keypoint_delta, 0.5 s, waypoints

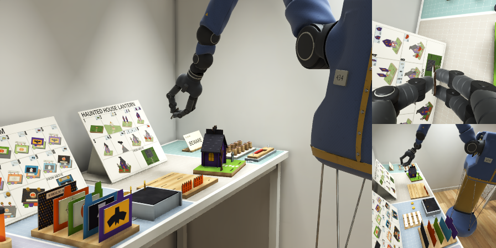R -41 316 2217, -40 81 44, 79 55 -29, 0, tips 0 -11 176, 15 10 177, -15 9 178. Base. Camera 551, 0 17 99, 100 0 0

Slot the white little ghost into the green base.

R565503609536529476540521475t500511495i500493497m500491496 B500500500
